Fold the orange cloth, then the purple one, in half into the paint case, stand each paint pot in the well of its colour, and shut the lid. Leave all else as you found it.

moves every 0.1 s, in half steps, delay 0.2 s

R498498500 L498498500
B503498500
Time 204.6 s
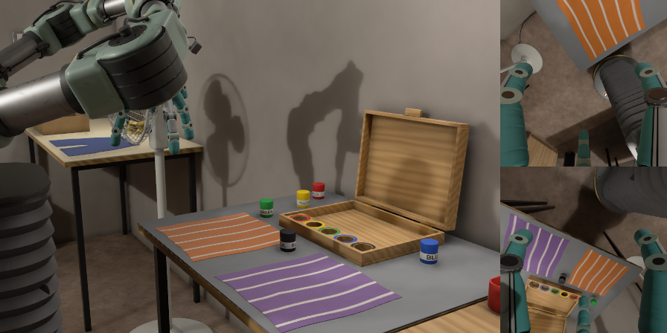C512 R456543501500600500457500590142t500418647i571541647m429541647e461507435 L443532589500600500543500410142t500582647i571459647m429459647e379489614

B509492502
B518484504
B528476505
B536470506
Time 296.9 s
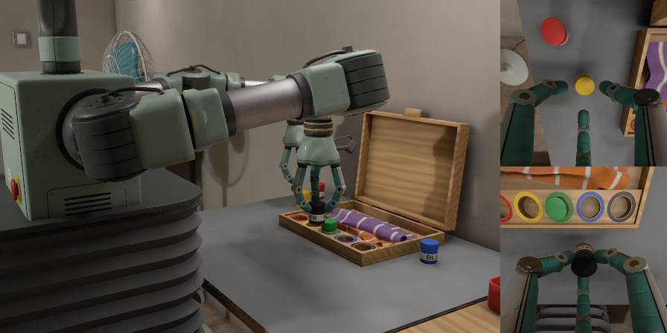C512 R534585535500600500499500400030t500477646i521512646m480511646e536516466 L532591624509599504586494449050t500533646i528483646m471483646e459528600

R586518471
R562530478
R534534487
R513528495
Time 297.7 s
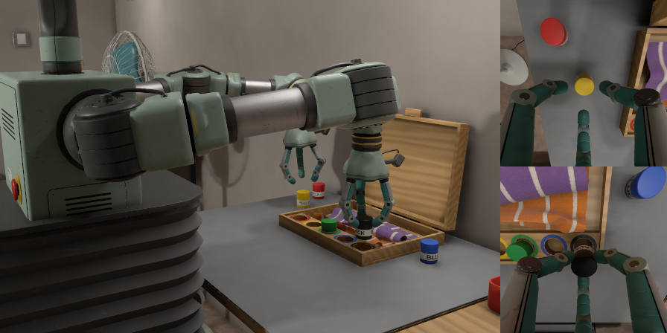C512 R555592529500600500499500400030t500477646i521512646m480511646e538520462 L532591624509599504586494449050t500533646i528483646m471483646e459528600

hold
R497508497 L497508495
R497520497 L497520495
R497534497 L497538493
R496538499 L497550495502500500500
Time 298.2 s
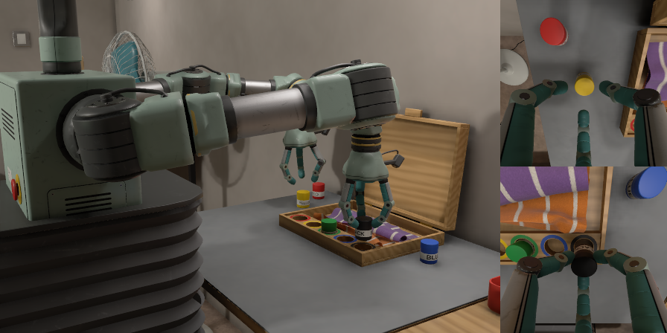C512 R555593529500600500499500400030t500477646i521512646m480511646e538521462 L533592623509599504586494449050t500533646i528483646m471483646e459528600

R496536499 L497548495
R496528499 L497536497
R498516498 L497516497
hold
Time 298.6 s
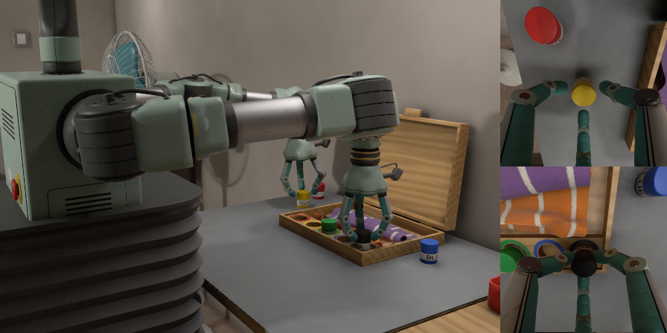C512 R555600530500600500499500400030t500477646i521512646m480511646e538526462 L533602623509600505586495449050t500533646i528483646m471483646e460534600

L497496495500500498500
Rt500507497i490494496m509494496 Lt500497500i497502500m503502500
Rt500502499i496498499m503498499 L497496497t500489500i491506500m510506500
Rt500499500i501500500m499500500 Li491506500
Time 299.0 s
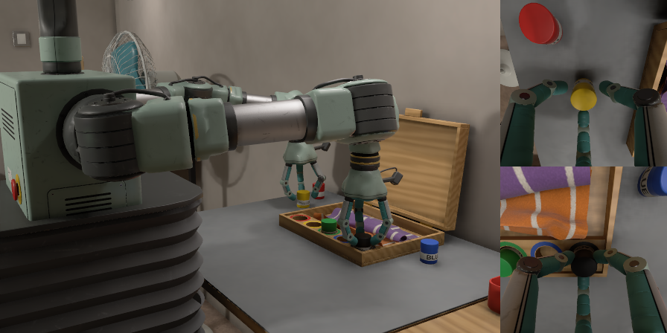C512 R555601529500600500499500400030t500477646i521512646m480511646e538526462 L533603623509599505586495449049t500532646i528483646m472484646e459534600

Rt500498500i502501500m498501500 Lt500489500i490506500m510506500
Rt500497500i503502500m497502500 Lt500499499i497501499m502501499
Rt500496500i504502500m497502500 Lt500495497i492504496m508504496
Rt500495500i504502500m496503500 Lt500490495i486508492m514508492
